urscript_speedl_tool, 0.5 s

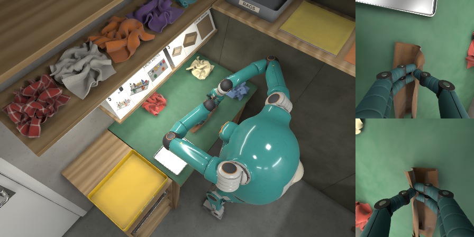R 240 1355 935, -24 96 18, 75 30 -59, 0, tips 0 -6 142, 12 6 144, -12 7 145. L 132 1355 794, -23 96 18, -75 -29 59, 0, tips 0 6 143, 12 -6 145, -12 -7 145. Base. Camera 1422, 1 86 51, 100 -1 0

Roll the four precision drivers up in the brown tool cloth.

speedl(in_tool([0.000, 0.062, 0.006, 0.25, 0.00, 0.01]), a=5) # right
rq_move(255) # right
set_thumb([0.000, 0.000, 0.000]) # right
set_index([0.000, 0.000, 0.000]) # right
set_middle([0.000, 0.000, 0.000]) # right
speedl(in_tool([0.000, -0.061, 0.005, -0.25, 0.00, 0.00]), a=5) # left
rq_move(255) # left
set_thumb([0.000, 0.000, 0.000]) # left
set_index([0.000, 0.000, 0.000]) # left
set_middle([0.000, 0.000, 0.000]) # left
set_base([0.000, 0.000, 0.000])
